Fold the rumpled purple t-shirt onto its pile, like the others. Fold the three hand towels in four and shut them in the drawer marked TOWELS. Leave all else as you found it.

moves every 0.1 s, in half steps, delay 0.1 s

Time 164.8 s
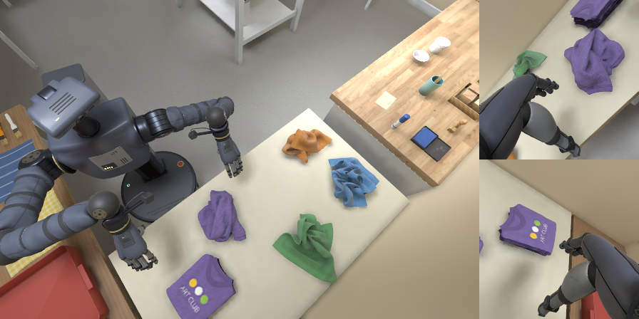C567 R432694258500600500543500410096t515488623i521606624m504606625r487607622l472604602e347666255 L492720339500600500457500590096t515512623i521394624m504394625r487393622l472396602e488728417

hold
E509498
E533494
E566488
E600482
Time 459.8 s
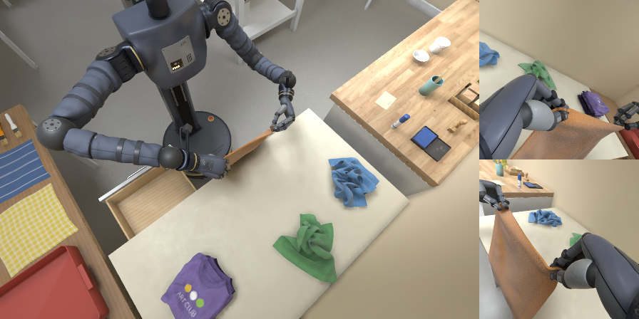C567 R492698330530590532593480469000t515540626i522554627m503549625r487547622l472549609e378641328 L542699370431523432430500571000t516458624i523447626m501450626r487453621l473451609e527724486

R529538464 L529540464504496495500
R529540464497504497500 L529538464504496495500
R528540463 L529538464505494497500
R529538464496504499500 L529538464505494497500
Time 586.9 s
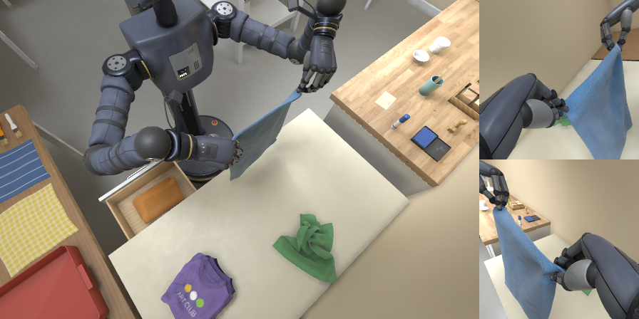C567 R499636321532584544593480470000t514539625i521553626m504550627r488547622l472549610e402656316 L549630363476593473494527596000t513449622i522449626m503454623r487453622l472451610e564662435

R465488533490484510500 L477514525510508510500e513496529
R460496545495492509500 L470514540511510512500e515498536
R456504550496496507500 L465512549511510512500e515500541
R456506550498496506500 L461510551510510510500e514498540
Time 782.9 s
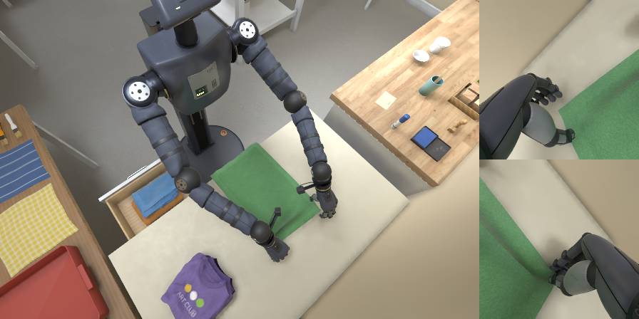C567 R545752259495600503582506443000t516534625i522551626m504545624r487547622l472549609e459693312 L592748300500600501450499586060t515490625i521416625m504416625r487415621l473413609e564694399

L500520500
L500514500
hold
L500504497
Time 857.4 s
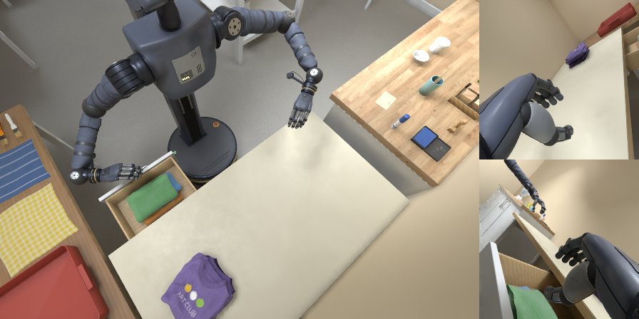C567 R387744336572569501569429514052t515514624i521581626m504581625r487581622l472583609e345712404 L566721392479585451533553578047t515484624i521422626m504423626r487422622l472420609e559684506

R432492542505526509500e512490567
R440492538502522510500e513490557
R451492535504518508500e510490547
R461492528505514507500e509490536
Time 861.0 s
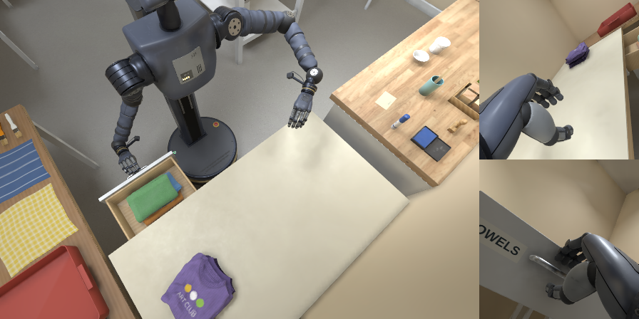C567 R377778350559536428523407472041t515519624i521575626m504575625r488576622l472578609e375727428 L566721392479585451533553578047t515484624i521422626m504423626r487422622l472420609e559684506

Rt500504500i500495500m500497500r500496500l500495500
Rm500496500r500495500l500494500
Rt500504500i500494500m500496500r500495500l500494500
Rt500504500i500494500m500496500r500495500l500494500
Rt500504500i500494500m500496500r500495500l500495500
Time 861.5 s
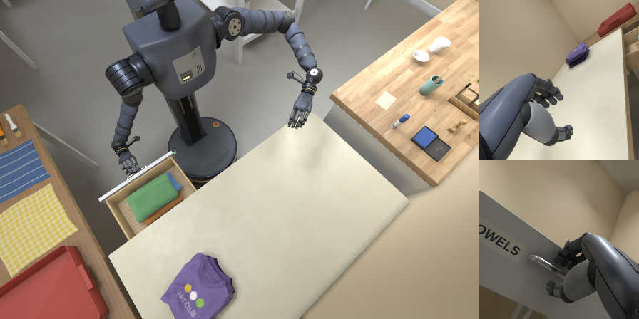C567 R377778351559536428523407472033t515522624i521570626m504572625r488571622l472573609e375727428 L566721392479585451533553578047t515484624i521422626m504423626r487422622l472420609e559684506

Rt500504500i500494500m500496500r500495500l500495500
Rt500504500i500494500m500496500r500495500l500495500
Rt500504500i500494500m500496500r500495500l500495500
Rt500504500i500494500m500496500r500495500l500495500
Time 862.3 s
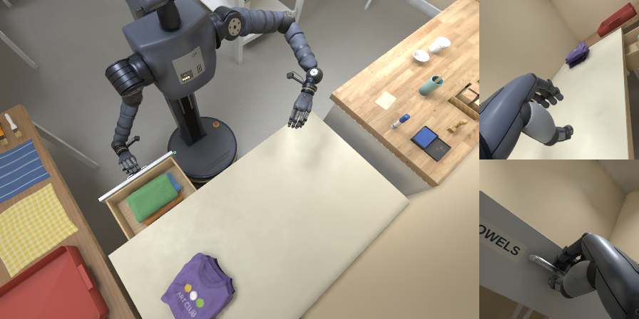C567 R377778351559536428523407472011t516532624i521555626m504561625r488559622l472559609e375727428 L566721392479585451533553578047t515484624i521422626m504423626r487422622l472420609e559684506

Rt499505500i500501500m500496500r500494500l500495500
Rt500505500i500501500m500496500r500499499
Rt500500499m500496500r500500499
Rt500499499m500495500
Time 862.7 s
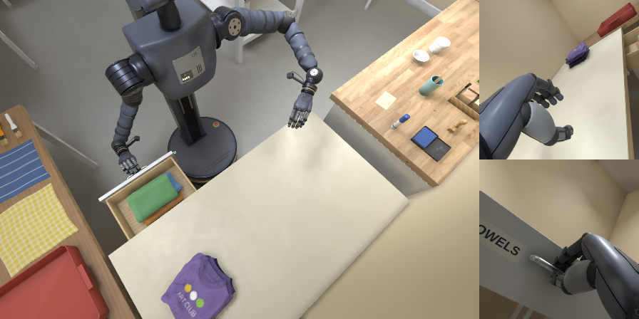C567 R377778350559536428523407472004t515536625i521554625m504556625r487554623l472553609e375727428 L566721392479585451533553578047t515484624i521422626m504423626r487422622l472420609e559684506

Rm500495500
Rt501509498i500496498m500500499r500498499l500498500
Rt502523492i499489495m500497497r501497499
Rt504533484i499483492m500494495r501495498
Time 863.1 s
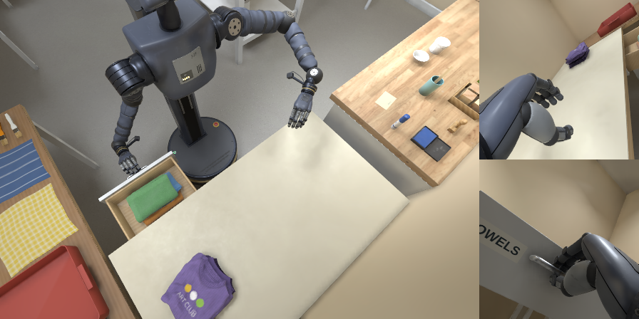C567 R377778350559536428523407473002t515536624i521553625m504552625r487555622l472553609e375727428 L566721392479585451533553578047t515484624i521422626m504423626r487422622l472420609e559684506

Rt505534483i499483492m501492496r501494498l501498499
Rl501497499
hold
Rt505532483m500495497r501495498
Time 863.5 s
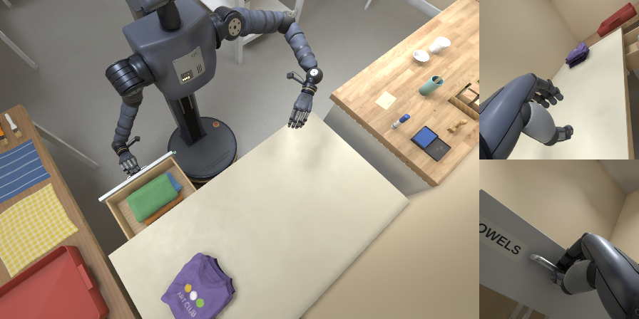C567 R378778350559536428524407473000t515539624i517551624m505551624r488553622l472552609e376727427 L566721392479585451533553578047t515484624i521422626m504423626r487422622l472420609e559684506

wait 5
R499498502
R505498494
R512498482
R523498469t504532484i502485493m500497499r500496498l501496499e501502493
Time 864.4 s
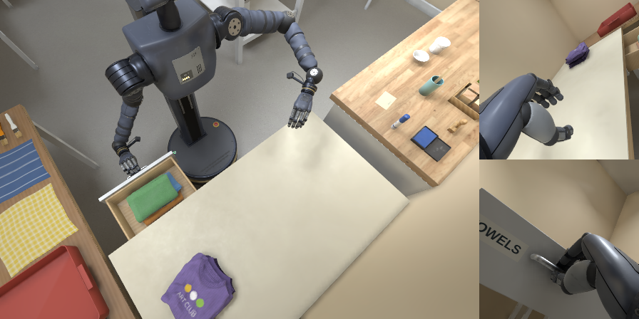C567 R378778350559536427524407473000t515540623i517549623m505549623r488551621l472553609e376727427 L566721392479585451533553578047t515484624i521422626m504423626r487422622l472420609e559684506

R532496461t505532483m500497499l501497499e501502493
R534494458501500498500l500499500e506506492
R538494454t505532483m500497498
R540494455
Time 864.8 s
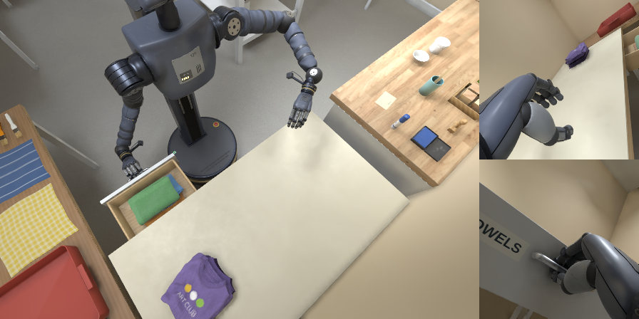C567 R384779343559536428523407472000t515541623i523547623m504548622r488548619l473550609e377728426 L566721392479585451533553578047t515484624i521422626m504423626r487422622l472420609e559684506

R540494455l500499500
R537494455
R537494455
R537492455
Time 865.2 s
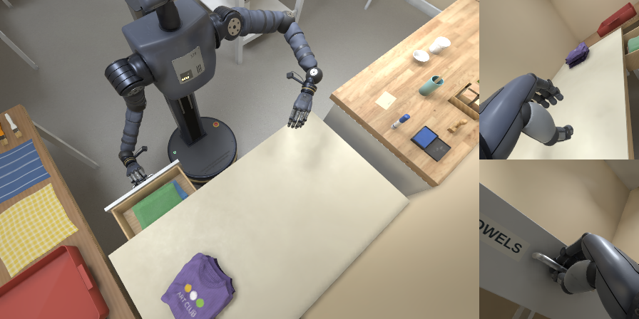C567 R391779334559536428522407472000t514542622i523547623m504548622r488548619l473549609e380730423 L566721392479585451533553578047t515484624i521422626m504423626r487422622l472420609e559684506

R538492454e508508484
R538494454
R538494454i496489495
R537492455
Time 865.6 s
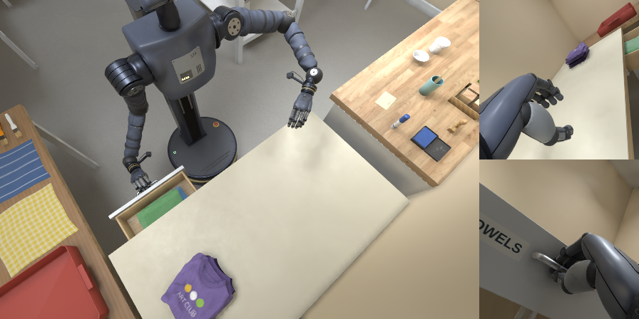C567 R397779326559536428522407472000t514542622i523546623m504548622r488548619l473549609e382732419 L566721392479585451533553578047t515484624i521422626m504423626r487422622l472420609e559684506

R537492455
R538492454
R538492454t506530484
R538492454
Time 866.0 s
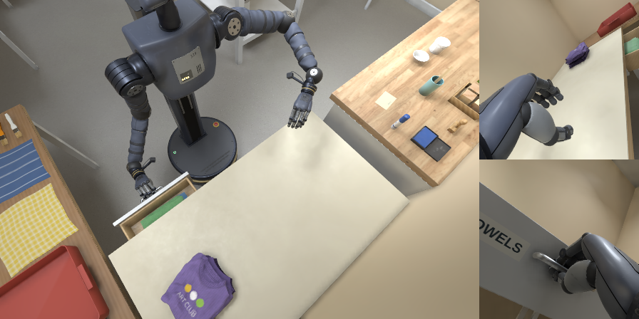C567 R404779318559536428522407472000t514543622i524544622m504549622r488548619l473549609e385735414 L566721392479585451533553578047t515484624i521422626m504423626r487422622l472420609e559684506

R537492455e508508475
R538492454
R537492455
R536492457
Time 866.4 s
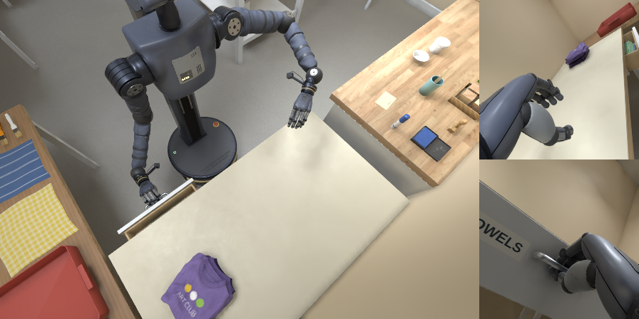C567 R412779308559536428522407472000t514544622i524544623m504549622r488548619l473549609e389737407 L566721392479585451533553578047t515484624i521422626m504423626r487422622l472420609e559684506

R532492461
R527492468
R520490475
R513490485
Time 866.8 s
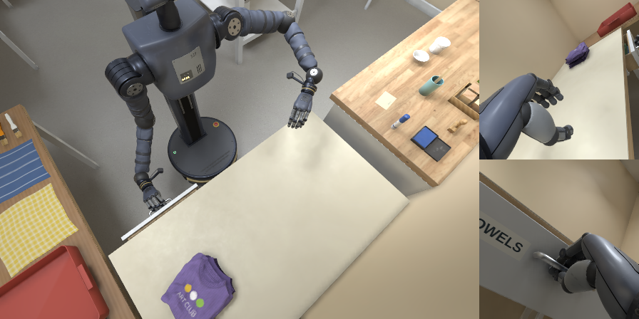C567 R416779303559536428522407472000t514545622i524544623m504549622r488548619l473549609e391738403 L566721392479585451533553578047t515484624i521422626m504423626r487422622l472420609e559684506

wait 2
R506490492
R509490489
R511490486
R514492483
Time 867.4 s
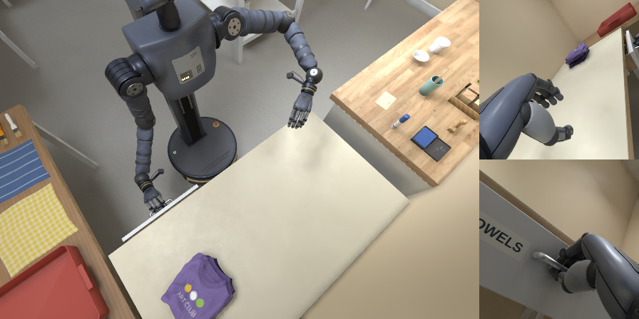C567 R417779302559536428522407472000t514545622i524544622m504549622r488548619l473549609e391738402 L566721392479585451533553578047t515484624i521422626m504423626r487422622l472420609e559684506

R514492483
R513490485
R513490485
R514490483
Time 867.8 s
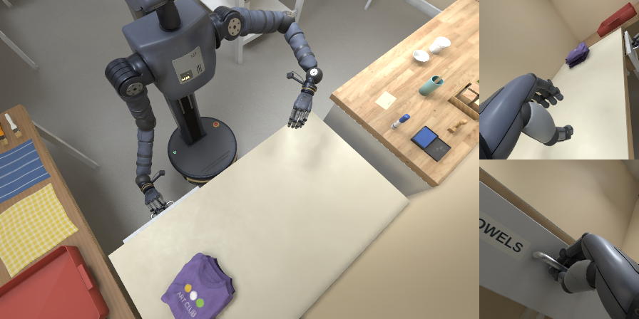C567 R418779300559536428522407472000t514545622i524544623m504549622r488548619l473549609e392738401 L566721392479585451533553578047t515484624i521422626m504423626r487422622l472420609e559684506

R514492483
R513492485
R513490485
R513490485
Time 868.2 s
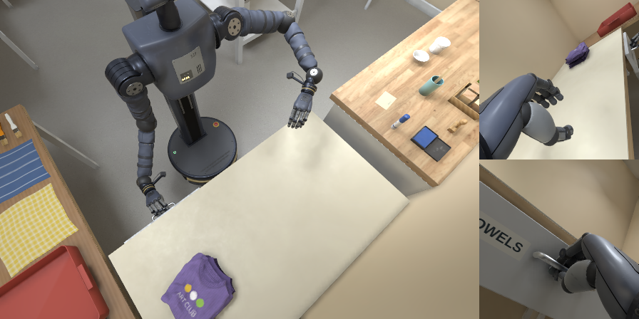C567 R420779298559536428522407472000t514545622i524544623m504549622r488548619l473549609e393739399 L566721392479585451533553578047t515484624i521422626m504423626r487422622l472420609e559684506

R514490483
R514490483
R513490485
R513490485e498500493
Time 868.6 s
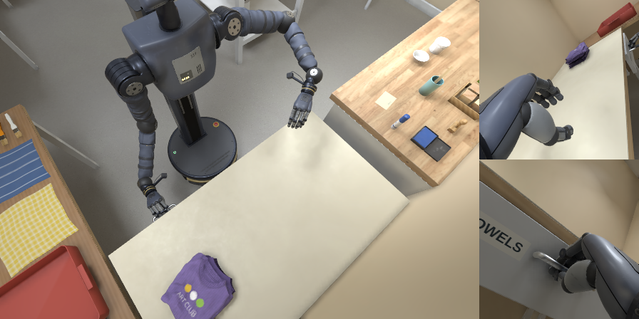C567 R422779296559536428522407472000t514545622i524544622m504549622r488548619l473549609e394739397 L566721392479585451533553578047t515484624i521422626m504423626r487422622l472420609e559684506

R513490485e499500492
R513492485e502500491
R514490483e503500490
R514490483
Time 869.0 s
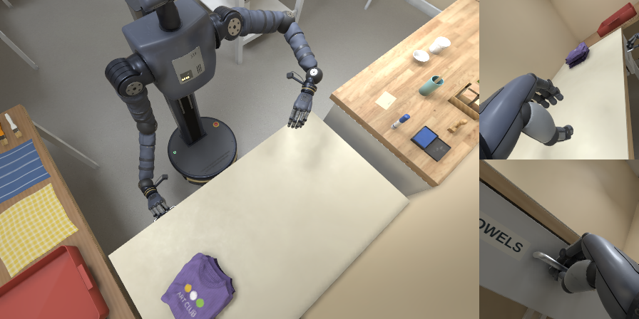C567 R423779294559536428522407472000t514545622i524544623m504549622r488548619l473549609e394739396 L566721392479585451533553578047t515484624i521422626m504423626r487422622l472420609e559684506

R514490483
R513490485
R514490483
R518492478
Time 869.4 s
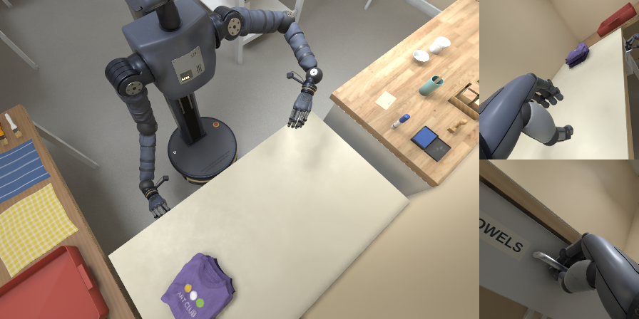C567 R424779293559536428522407472000t514545622i524544622m504549622r488548619l473549609e395739394 L566721392479585451533553578047t515484624i521422626m504423626r487422622l472420609e559684506

R501500498500500500500
Ri496493496
Rm501495498
hold
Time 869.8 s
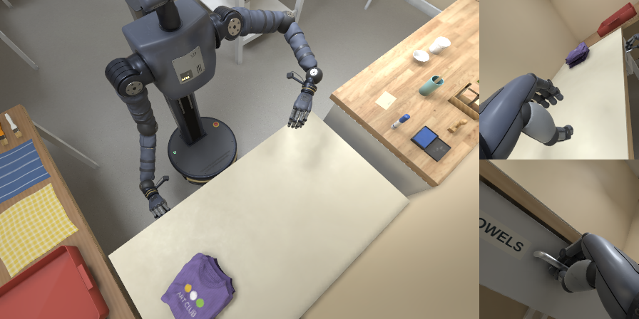C567 R424780293559535428522406472000t514547621i524544622m504549622r488548619l473550609e395739394 L566721392479585451533553578047t515484624i521422626m504423626r487422622l472420609e559684506

hold
R504496498
Rt505525486m500496499 L501500498
R503496500t503512494i496500499m499504501r499508502l498505501
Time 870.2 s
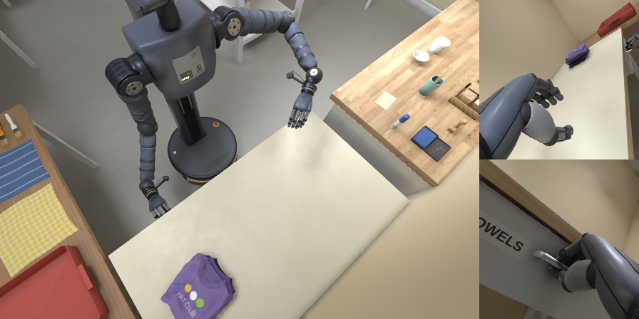C567 R424780293559536428522407472000t515547621i524544622m505549622r488548619l473550609e395739394 L566721392479585451533553578047t515484624i521422626m504423626r487422622l472420609e559684506

R500494503t501486502i498520504m499515503r499520503l496520502
Rt501467504i498536504m500527504r500530502l499531500
R499494502t502462503i500529503m500524503r499523501
R501494498t501475501i500524501m500520502r500517500l502514498 L502500501
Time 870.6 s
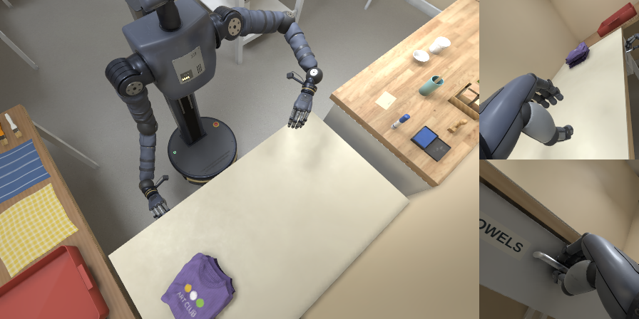C567 R423779294559536428522407471009t514534623i522556624m504560623r487565621l470569611e395739395 L566721392479585451533553578047t515484624i521422626m504423626r487422622l472420609e559684506

R505494494t500491499i499525499m500518500r501512499l502507499 L503502500
R505496497t500499500i499525499m500519500r501513499
R505494497i499524499m500519501r501511499
R505494494i499521499m500515501
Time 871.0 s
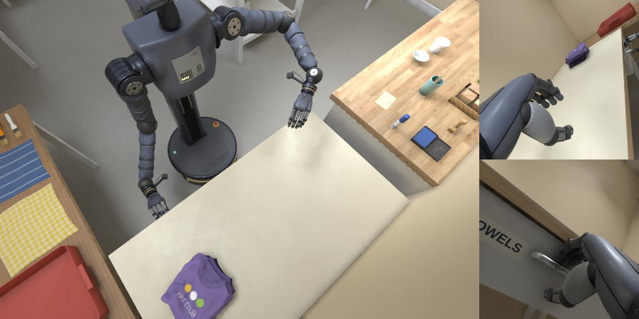C567 R422779295559536428522407471052t515511624i521576624m504580623r488584621l473585609e394739397 L566721392479585451533553578047t515484624i521422626m504423626r487422622l472420609e559684506

R505494494i499517500r500499501
R505494494i500515500m500509502r499494501
R505494494i500512501m500507502r499494501
R505494494i501511501m500505502r499496500
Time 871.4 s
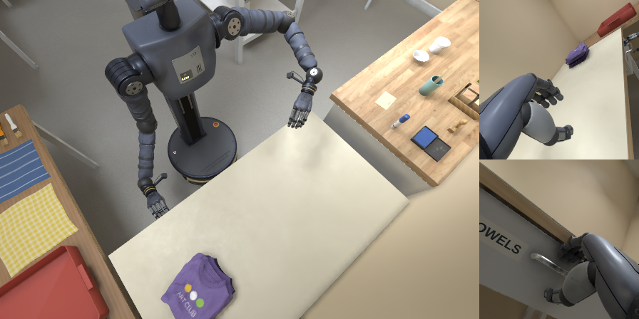C567 R422779296559536428522407472061t515511625i520586624m504588624r488587621l473585609e394739397 L566721392479585451533553578047t515484624i521422626m504423626r487422622l472420609e559684506

R505494497i501509501m499503502r500498500
R500492503i501508500m499502501
R495492509i501506500m499501501
R488494518i501502499m500499500
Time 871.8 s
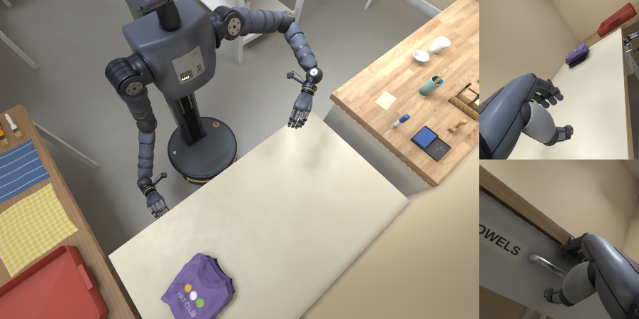C567 R421778297559535428522406472064t515511625i521591626m504588626r487583621l473585609e393739398 L566721392479585451533553578047t515484624i521422626m504423626r487422622l472420609e559684506

R477494528i500492500m500496500 L498500499
R469488537i500490500m501494499
R466482542i500492500e476490545
R464478543i500496500m500497499
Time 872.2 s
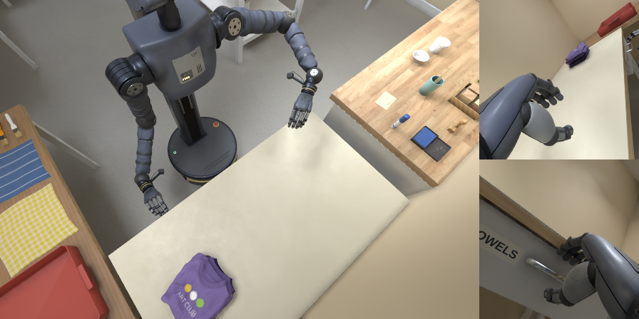C567 R417776302559536428522407472060t515511625i521587625m504585626r488583621l473585609e391738405 L566721392479585451533553578047t515484624i521422626m504423626r487422622l472420609e559684506

R464474543i500498500
R464470543e475482549
R466470542e460478548
R471472538e463476542 L500500503
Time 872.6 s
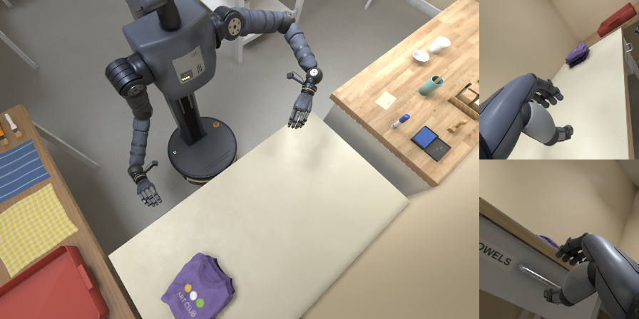C567 R409770312559536428523407471057t515511625i521583625m504583625r488583621l473585609e386734415 L566721392479585451533553578047t515484624i521422626m504423626r487422622l472420609e559684506

R472474534e468478536
R477478528e479482529
R482484522e487486523
R490490512
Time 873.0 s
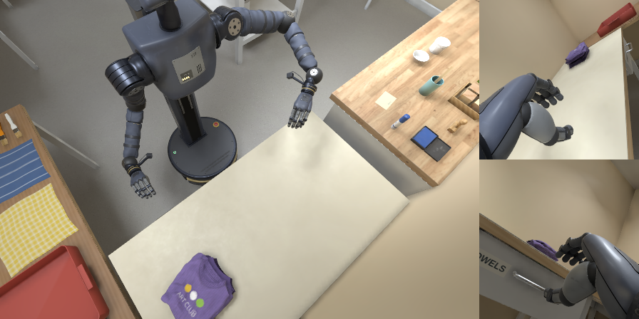C567 R403765319559536428522407471056t515511625i521582625m504582625r488583621l473585609e379730424 L566721392479585451533553578047t515484624i521422626m504423626r487422622l472420609e559684506

hold
R500500500
hold
hold
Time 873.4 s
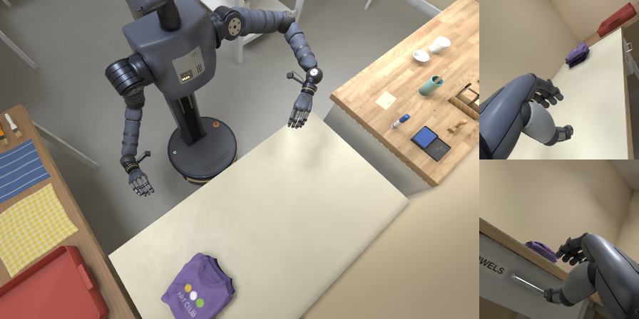C567 R402763321559536428522407472056t515511625i521582625m504582625r488583621l473585609e378729425 L566721392479585451533553578047t515484624i521422626m504423626r487422622l472420609e559684506

hold
hold
hold
hold
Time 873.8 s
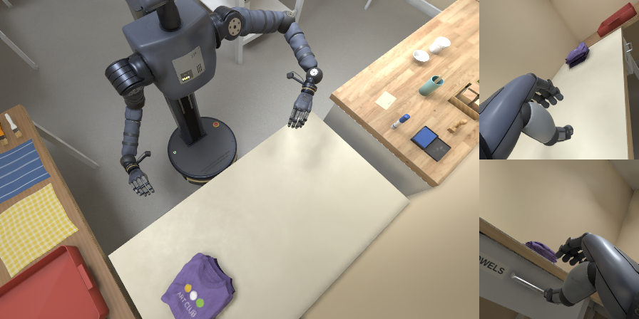C567 R402763321559536428522407472056t515511625i521582625m504582625r488583621l473585609e378729425 L566721392479585451533553578047t515484624i521422626m504423626r487422622l472420609e559684506

hold
hold
hold
hold
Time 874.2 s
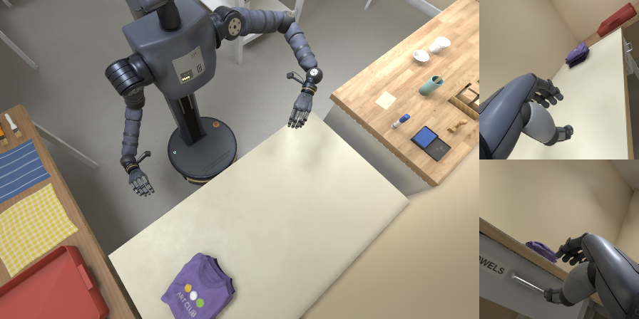C567 R402763321559536428522407472056t515511625i521582625m504582625r488583621l473585609e378729425 L566721392479585451533553578047t515484624i521422626m504423626r487422622l472420609e559684506

done
